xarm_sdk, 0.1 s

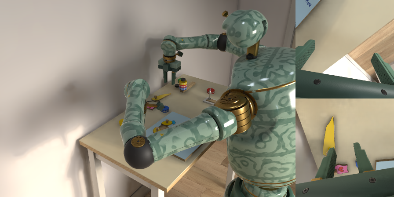R 590 -251 113, 0 -1 -100, -100 3 0, 35. L 456 259 120, 0 0 -100, -47 88 0, 110. Base. Camera -79 1041 826, 46 -74 -49, -85 -52 -3
right.set_servo_cartesian([590.2, -251.0, 113.3, 179.8, -0.7, -91.5])
right.set_gripper_position(269)
left.set_servo_cartesian([456.5, 258.6, 119.9, -179.9, 0.1, -152.2])
left.set_gripper_position(850)
base.move(0.0, 0.0, 0.0)

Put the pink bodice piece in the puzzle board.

right.set_servo_cartesian([614.1, -207.0, 96.6, 180.1, -0.6, -91.4])
left.set_servo_cartesian([447.2, 311.6, 127.3, -180.3, -0.1, -152.2])
base.move(-0.1, 0.0, 0.0)
